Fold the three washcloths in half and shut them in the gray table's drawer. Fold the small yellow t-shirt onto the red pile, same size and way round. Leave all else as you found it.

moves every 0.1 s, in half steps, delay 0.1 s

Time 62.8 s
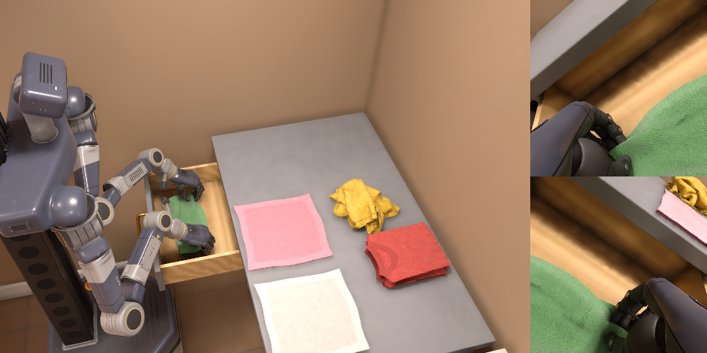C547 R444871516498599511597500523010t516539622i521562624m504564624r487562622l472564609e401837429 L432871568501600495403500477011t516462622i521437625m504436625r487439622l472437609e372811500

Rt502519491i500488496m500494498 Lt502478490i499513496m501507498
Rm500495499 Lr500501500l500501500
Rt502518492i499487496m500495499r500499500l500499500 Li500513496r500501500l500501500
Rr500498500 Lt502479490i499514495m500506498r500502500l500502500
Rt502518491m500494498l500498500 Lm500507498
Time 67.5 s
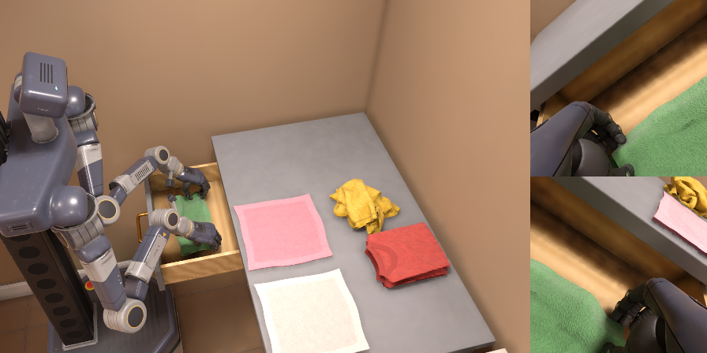C547 R449869517498599511597500523029t515522624i521566625m504566625r487567622l472568609e401839433 L437869569501600495403500477025t515474624i521434625m504433625r487433621l472431609e376811501

R498498501r500504500 L498498501l500496500
hold
Rt500498500l500501500
Rt500496500i500505500m500504500r500505500l500504500 Lt500505500i500495500m500496500r500496500l500496500
Rr500504500 Ll500496500
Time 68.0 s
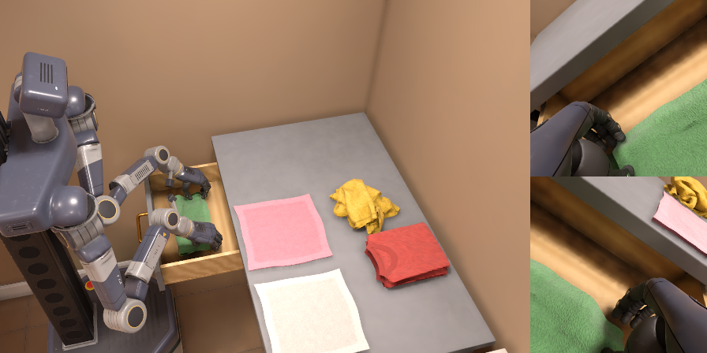C547 R449869517497599511597500523038t515517624i521570625m504571625r487571622l472573609e402839433 L437869569501600495403500477031t514476624i521430625m504430625r487429621l472427609e376811501

hold
Rt500499501 L498498501
R496494501t500500501 L498492501
R494476500t500501501 L496476499
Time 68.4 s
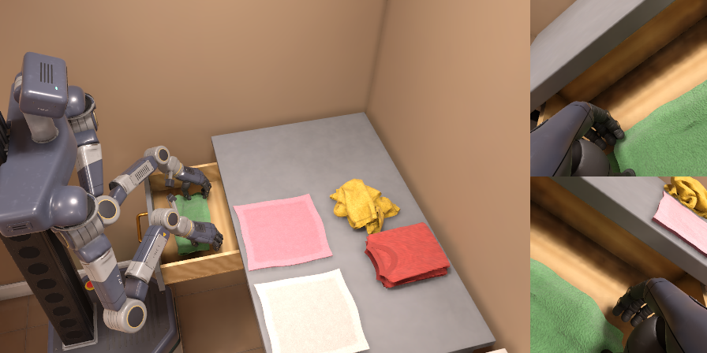C547 R449869517498599511597500523045t515515624i521574625m504574625r487575622l472577609e402839433 L437869569501600495403500477040t514480624i521425625m504426625r487426621l472424609e376811501

R491460498t500502500 L491462498
R491456498t500503500 L489456499e505480488
R489454499t500503499 L489454499e509476487
R487448497t500503500 L487448499
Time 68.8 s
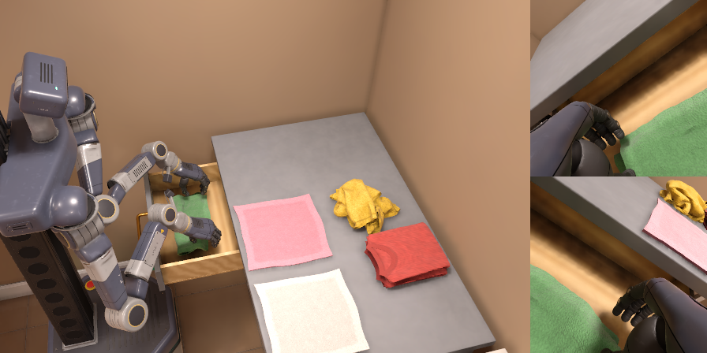C547 R448861517498599511597500523043t515517625i521574625m504574625r487575622l472577609e403839435 L436861569501600495403500477040t514480624i521425625m504426625r487426621l472424609e377807499

R485444498 L483444499
R485444498e532494518 L481444497
R485450498e533490516 L484452496
R491472498 L491472498
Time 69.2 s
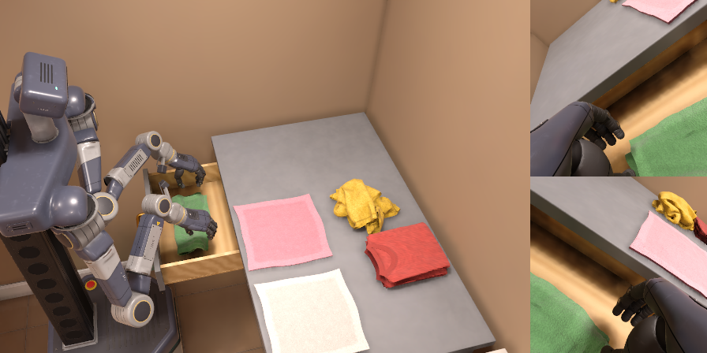C547 R445849516498599511597500523040t515519625i521575625m504574625r487575622l472577609e409838438 L432849568501600495403500477040t514480624i521425625m504426625r487426621l472424609e378802497

hold
hold
R480518495499500498500 L480518495501500496500
R458534491 L462536492502500491500
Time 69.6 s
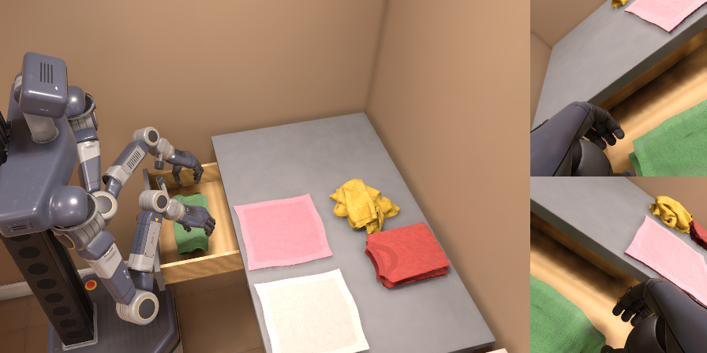C547 R444847516498599510597500523040t515519625i521575625m504574625r487575622l472577609e407838438 L432847568502600495403500477040t514480624i521425625m504426625r487426621l472424609e375803497

R449538489501500498500e461502463 L454540490504500491500
R452540491501500496500e487486454 L454540492502498491500e437504489
R458542491 L461540494502498491500e454492490
R462540492499500498500 L465540495502500493500e472482489
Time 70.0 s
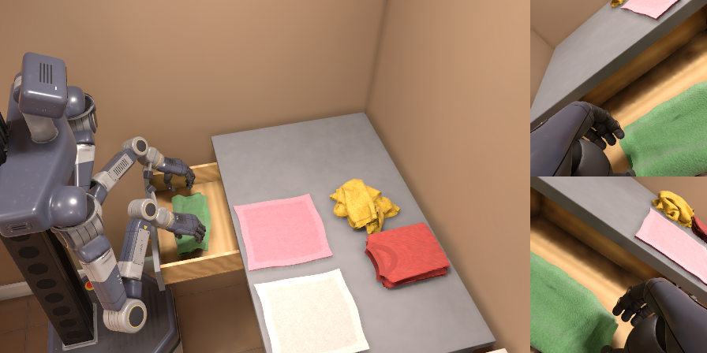C547 R434856514501599511597497523040t515519625i521575625m504574625r487575622l472577609e402837429 L422856566509600496403507476040t514480624i521425625m504426625r487425621l472424609e362804494

R471540494 L472538495501500496500e493482491
R480538495 L481536497e513484494
R489534499 L489534499e524488497
R494532500 L496530499e525490499
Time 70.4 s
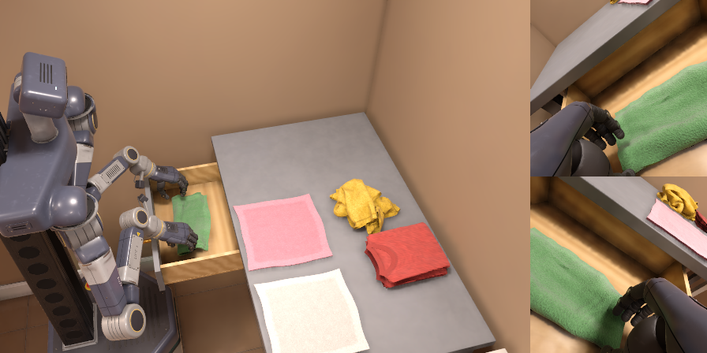C547 R429865512501599511597496523040t515519625i521575625m504574625r487575622l472577609e404833424 L418865565511599497403510476040t514480624i521425625m504426625r487426621l472424609e363801493

R496530501 L498528501e515500500
R498526501 L496524501e499510502
R498514501 L496512501
hold
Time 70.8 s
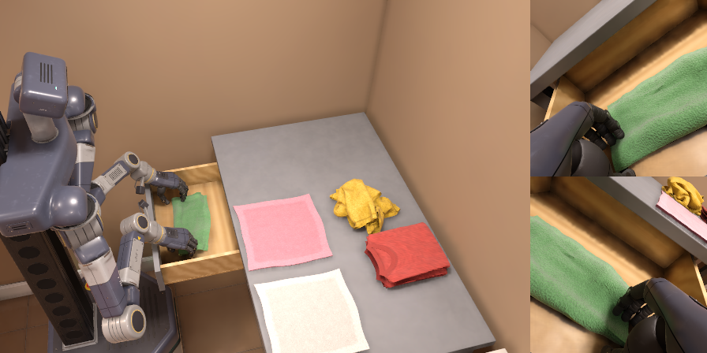C547 R429871512501599511597496523040t515519625i521575625m504574625r487575622l472577609e404832422 L417870565511599497403510476040t514480624i521425625m504426625r487426621l472424609e364801493

hold
Rm501500501 L500500500
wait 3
Ri500499500m500501501 L499500498
hold
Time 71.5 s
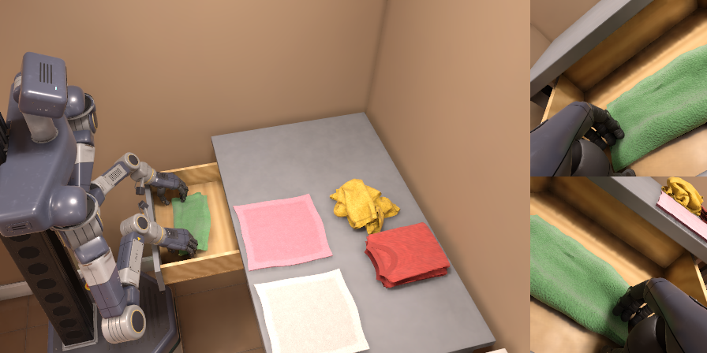C547 R429871512502599511597496523040t515519625i521574625m504574625r487575622l472577609e404832422 L417870565511599497403510476040t514480624i521425625m504426625r487426621l472424609e364801493

hold
Lm501499500
hold
Rt500503499m499500500r500494500l500494500 Lt501498500m500501500r500505500l500505500
Rt500510498i500496499m500498499 Lt501488498i500505499m500503499
Rt500504499i500499500m500499500 Lt501497500i500501500m499500500r500504500
Rt501509499i500495500m500497500 Lt501488498i500507499m500503499r500502500
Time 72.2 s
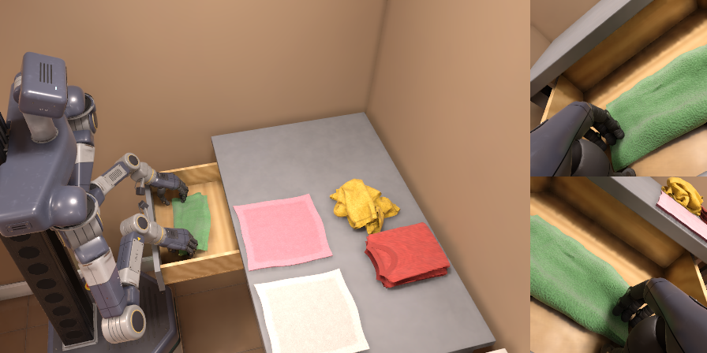C547 R429871512502599511597496523033t515525624i521573625m504573624r487569622l472572609e404832422 L417870565511599497403510476033t515475623i521427625m504427625r487430621l472428609e364801493

Rt500496501i500499501m500499501r500503500l500503500 Lt500505501i500500501m500501501r500498500l500497500
Rt500502500i500498500r500500499l500499500 Lt500495499i500503500m500501500r500501500l500501500
Rt499497501i500498500m500498501r500501500l500501500 Lt499505502i500500501m500501501r500500501l501500500
Rt500505499i500496499m500499500r500496500l500496500 Lt500496500i500502500m500501500r500503500l500504500
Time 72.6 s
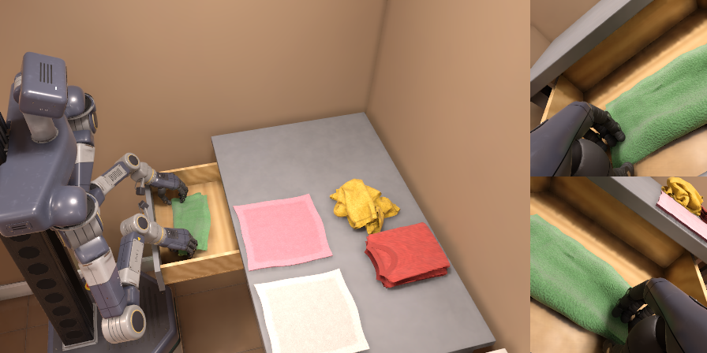C547 R429871512502599511597496523031t515526624i521572625m504572625r487570621l472572609e404832422 L417870565511599497403510476029t515473623i521430625m504428625r487430621l472428609e364801493

Rt501513497i500492498m500497499 Lt501488497i500507498m500504499r500503500
Rt500501500i500499500m500499500 Lt500498500i500501500m500501500l500503500
Rt500504499i500497499m500498500r500498500l500498500 Lt500495499i500504500m500502500r500503500l500503500
Rt500506498i499496499m500497500 Lt500496499i500503500m500502500
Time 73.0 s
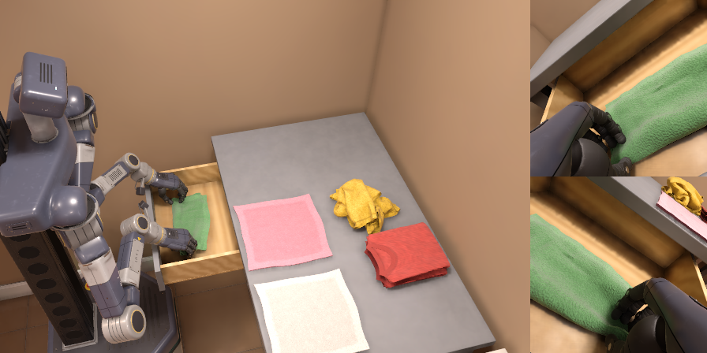C547 R429871512502599511597496523023t515531623i521568625m504570624r487566622l472568609e404832422 L417870565511599497403510476021t515468623i521433625m504430625r487433622l472431609e364801493

Rt501515495i499491498m500495499 Lt501488496i500508498m500505499r500503500l500503500
Rt502519494i499489498m500494499r500499500l500499500 Lt501491497
Rt502518493i500489497m500493499r500498500l500498500 Lt501486495i500509497m500506498r500502500l500502500
Rt502514494i500490497m500494499r500497500l500497500 Lt501485495i500509498m500506499r500502500l500502500
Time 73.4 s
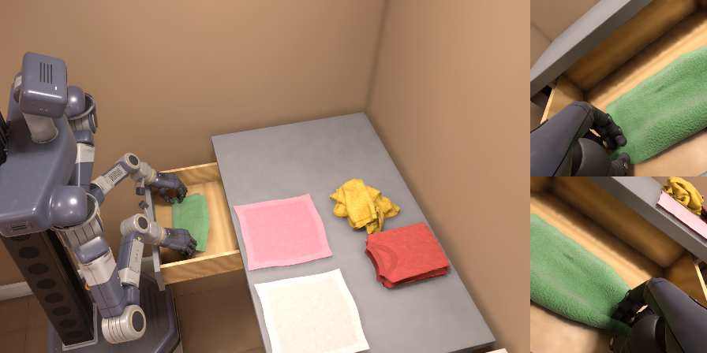C547 R429871512501599511597496523005t516544619i520562624m504566624r487565622l472567609e404832422 L417870565511599497403510476008t516459620i521439623m504434624r487436622l472434609e364801493

R496502501t502513494i500489497m500494499r500497500l501497500 Lt501484493i500509497m500506498r500502500
Rt501514494i500488497m500495499r500497500l501497500 Lt502485493i499510497m500505499r500503500l501502500
Ri500487496m500495499r500497500l500497500 Lt502485493i499512496m500504499r500503500l501503500
Rt501515494m500494499r500497500l500497500
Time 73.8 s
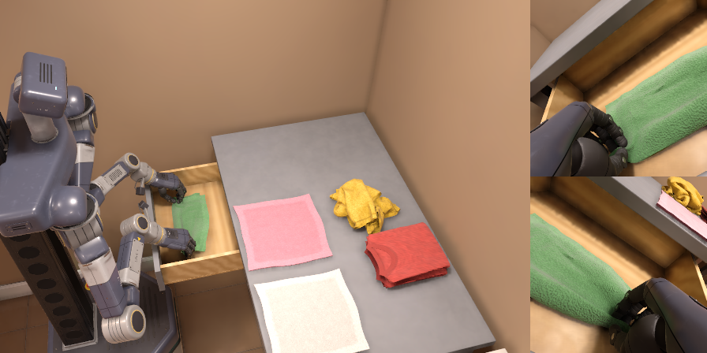C547 R429871512501599511597496523002t517545620i521561624m504562624r487562622l473564609e404832422 L417870565511599497403510476000t516454619i521440624m504440623r487439622l472436609e364801493

Rt501516493i499486495r500497500 Lt502485493i499513496m500504499r500502500l500503500
Rm500494498l500498500 L499500502t502484493i499514496r500502500
Rt501516492i499485495m500494498r500498500l500498500 Lt502484492m500504499r500502500l500502500
Rm500493498 Lt502483492i500515495m501505499r500502500l500502500
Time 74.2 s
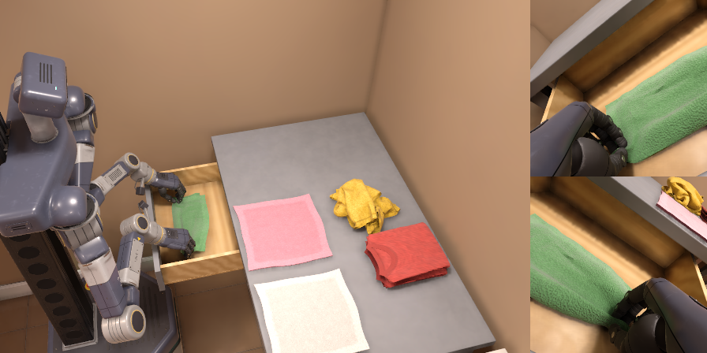C547 R429871512502599511597496523000t517546620i521562625m504561624r487558622l472560609e404832422 L417870565511599497403510476000t516454620i521440625m504441624r487443622l473441609e364801493

Lt502482491r500502500l500502500
Rt501517492i499484495 L498500501i500515494m500505498r500502500
Rr500499500l500499500 Li499516494m500506498l500501500
Rm501493497 Ll500501500
Rt501518491i499483494r500498500l500498500 Lt502482491r500501500
R498500501 L500498500t502481491l500501500
R500492500 L501490502
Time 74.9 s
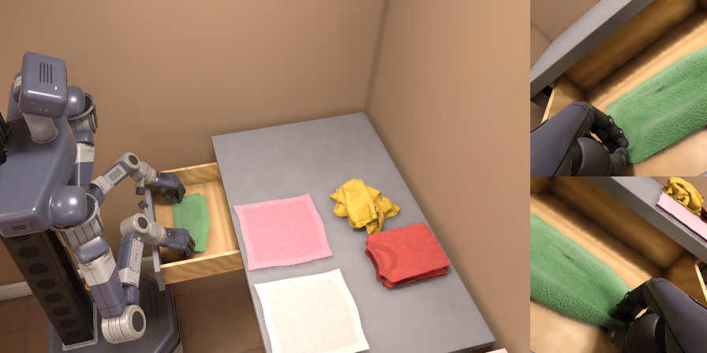C547 R429870512501599511597496523000t517545621i521561625m504560624r487556622l472558609e404832422 L417870565511599497403510476000t517454621i522441625m504442624r487445622l472443609e364801493

R501484502t501519491 L501486502i498516494m500506498r500501500l500501500
R501480502m500493498 L501484502t502480490l500501500
R507476502501500498500 L505478503i499517493m500507497
R518470505502500493500t501519490i499482493r500499500l500499500 L514470504i499518493r500501500l500501500
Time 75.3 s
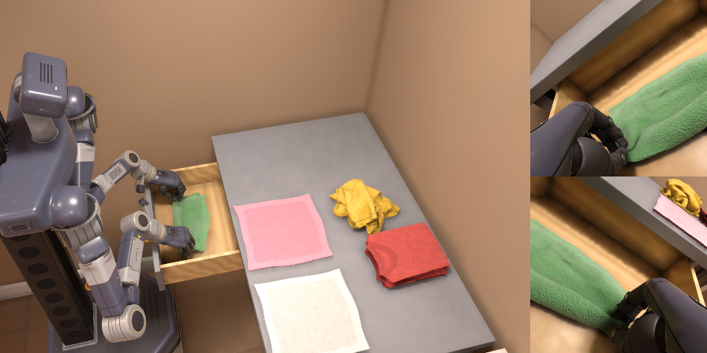C547 R430866512502599511597496523000t517546621i521561625m504559625r487555622l472557609e404833423 L418866565511599497403510476000t516454621i521440625m504442624r487446622l472444609e365799493

R525466508502502491500t501520490m500493497 L522466506
R527464507502502491500 L523466508
R521472507 L516474506
R507486504501500496500i499481493m501493497
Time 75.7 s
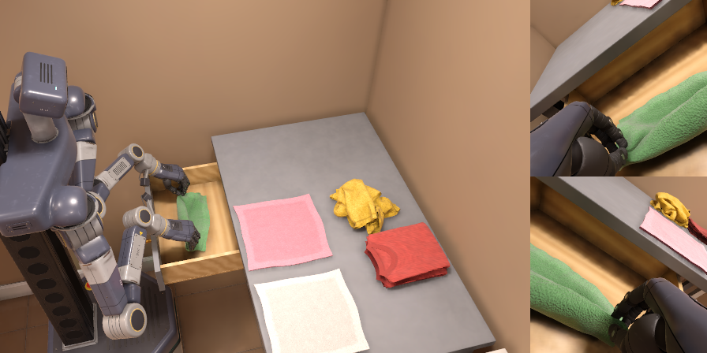C547 R436860514507599513597490522000t517546621i521561625m503558625r487554622l472556609e403835426 L423860566511599497403510476000t516453621i520440625m503442624r487446622l472444609e370797493

L501496502
Rr500499500
Rl500499500
hold
R507492502 L505492503501500498500
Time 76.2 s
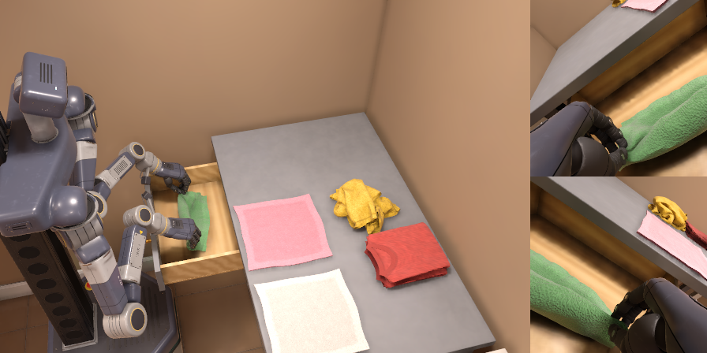C547 R436859514508599513597489522000t517546621i521561626m504558625r487554622l472556609e404835426 L423859566511599497403510476000t516453621i520440625m503442624r487446622l472444609e371797493

R518476505501500498500 L518476505501500496500
R527464507501500496500 L527464507501500496500
R529462508500500494500 L529462508502500493500
R530462510502502493500 L530462510502500493500
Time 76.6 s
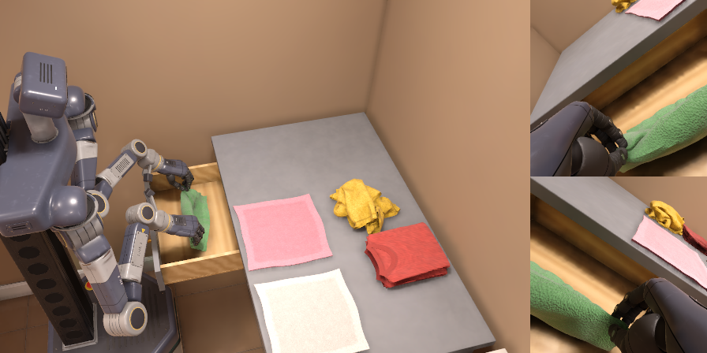C547 R441854515510599513597487522000t517546621i521561626m504558625r487554622l472555609e403837430 L428854567514599498404513476000t516453621i520440625m503442624r487446622l472444609e374796493

R529462508502502493500e496514530 L530464510500500494500e528484505
R529464508502500493500e502512529 L529466508500500494500
R529466508502500491500e511506524 L529468506502500493500
R529468506502502491500e520500519 L529468506502498493500
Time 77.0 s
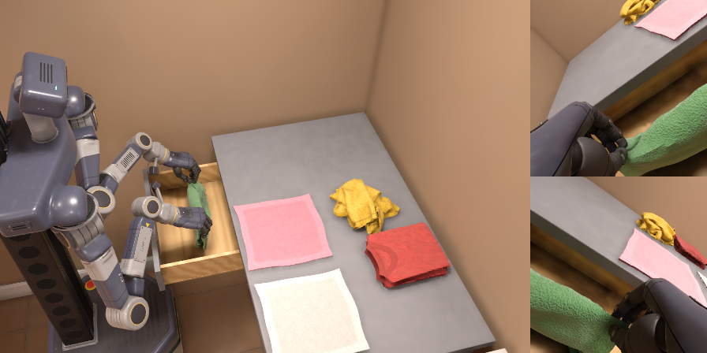C547 R449845517516598515596481521000t517546621i521561626m504558625r487554622l472555609e404839437 L436845569519598500405519476000t516453621i520440625m503442624r487446622l472444609e379793494

R527468507502502493500e525494516 L527468509502500493500
R527470509502500493500 L527470509502500491500
R527470509502500491500 L527470507502500491500
R527470507 L527470507500500494500
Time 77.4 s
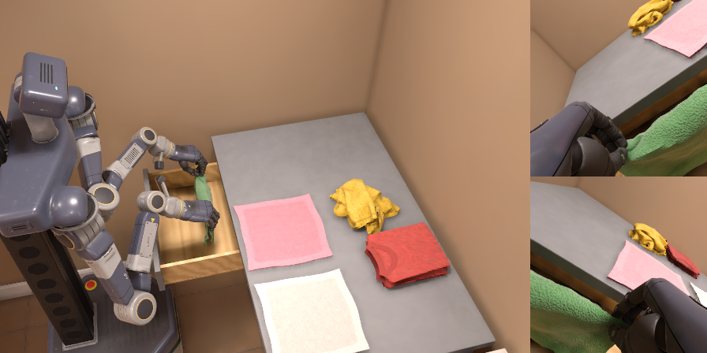C547 R454839519520597516595477520000t517546621i521561626m504558625r487554622l472555609e410838440 L442839571524597501406524476000t516453621i520440626m503442624r487446622l472444609e382791495

R527470507502502493500 L527470507500500494500
R521476507 L521476507500498494500
R509488504501500496500 L509488504
hold
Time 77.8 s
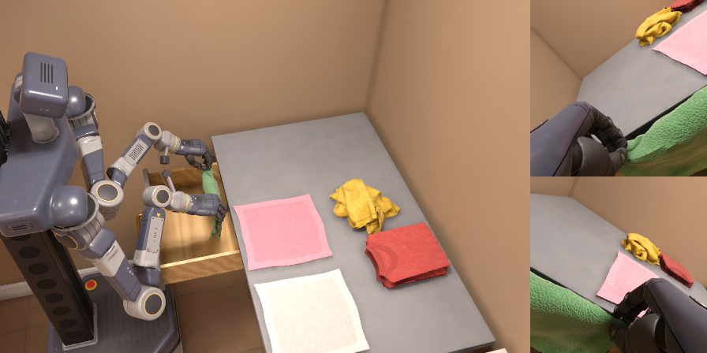C547 R460834520524596516594473519000t517546621i521561626m504558625r487554622l472555609e415836441 L448834572528596501407527476000t516453621i520440626m503442624r487446622l472444609e385789496

hold
L496500501
R498498501
hold
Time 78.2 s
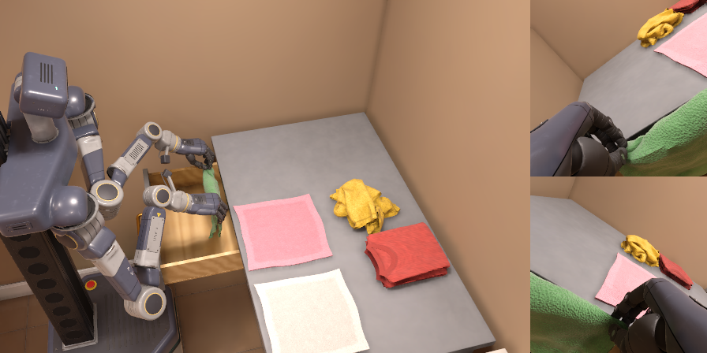C547 R460834520525595517594472520000t517546621i521561626m504558625r487554622l472555609e415836441 L447834572528596501407527476000t516453621i520440626m503442624r487446622l472444609e385789496

L496500501
hold
hold
hold
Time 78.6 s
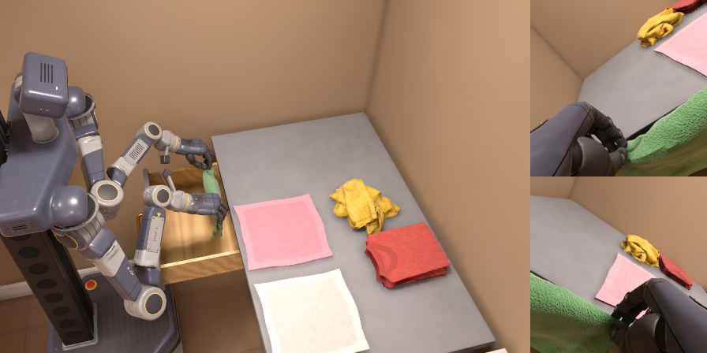C547 R460834520525595517594472520000t517546621i521561626m504558625r487554622l472555609e415836441 L447834572528596501407527476000t516453621i520440626m503442624r487446622l472444609e385790496

L499500502
hold
hold
hold
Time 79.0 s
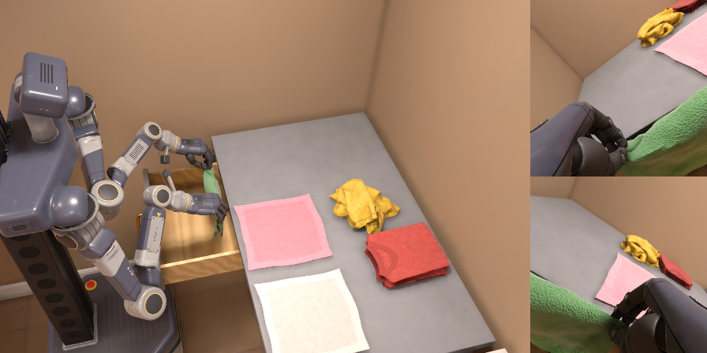C547 R460834520525595517594472520000t517546621i521561626m504558625r487554622l472555609e415836441 L447834572528596501407527476000t516453621i520440626m503442624r487446622l472444609e385790496

hold
hold
hold
hold
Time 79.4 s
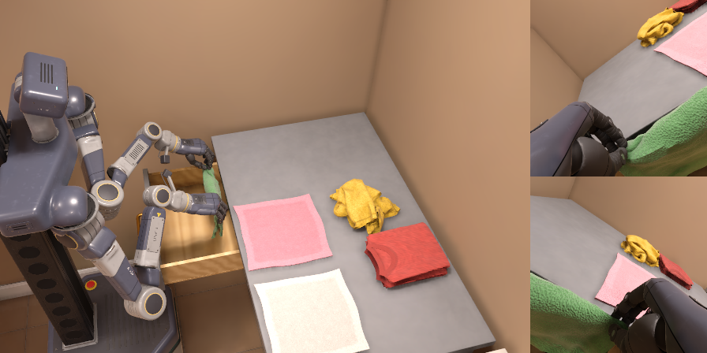C547 R460834520525595517594472520000t517546621i521561626m504558625r487554622l472555609e415836441 L447834572528596501407527476000t516453621i520440626m503442624r487446622l472444609e385790496

hold
hold
hold
hold
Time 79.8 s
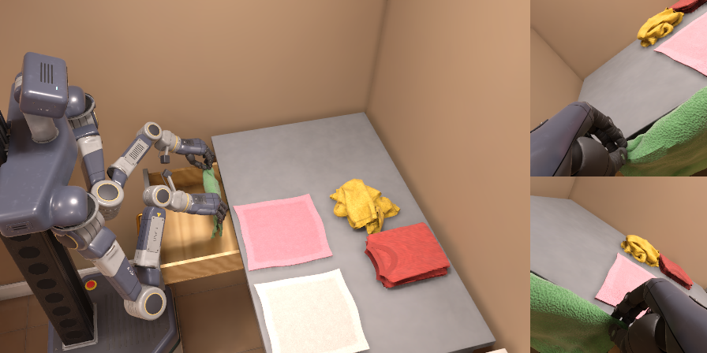C547 R460834520525595517594472520000t517546621i521561626m504558625r487554622l472555609e415836441 L447834572528596501407527476000t516453621i520440626m503442624r487446622l472444609e385790496

hold
hold
hold
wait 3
R502518501499500498500 L502518501501500498500
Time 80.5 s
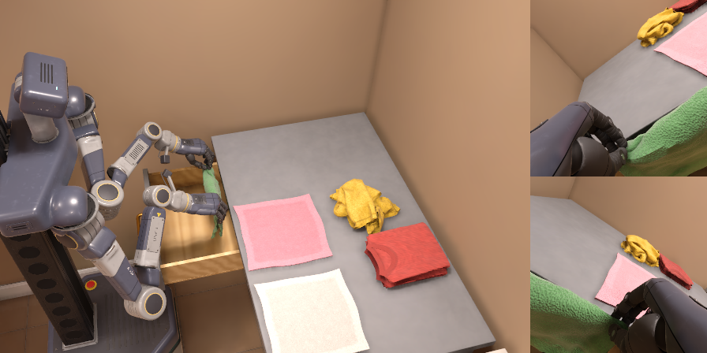C547 R460834520525595517594472520000t517546621i521561626m504558625r487554622l472555609e415836441 L447834572528596501407527476000t516453621i520440626m503442624r487446622l472444609e385790496

R507538502501500496500 L507538502e493528506
R506544500501502496500 L505542503501500496500e491530507
R500538500 L499538502501500496500e489528505
R489532499500500500500 L487532499500500500500e488520501
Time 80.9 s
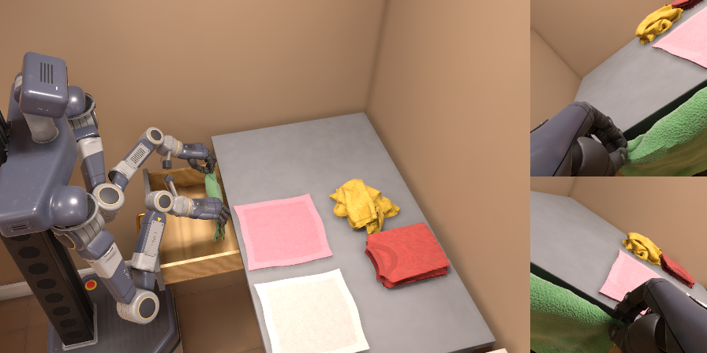C547 R462841520527595517594470519000t517546621i521561626m504558625r487554622l472555609e407839438 L449841572530595502408530476000t516453621i520440626m503442624r487446622l472444609e383796497

R480526495499498504500m501492497 L479526498500500506500e491508498
R471522494498498509500 L471522494498500509500e489502497
R465522493496500509500 L467522493498500509500e486500496
R462524492497500511500t501520490 L463524494497500511500e491498496
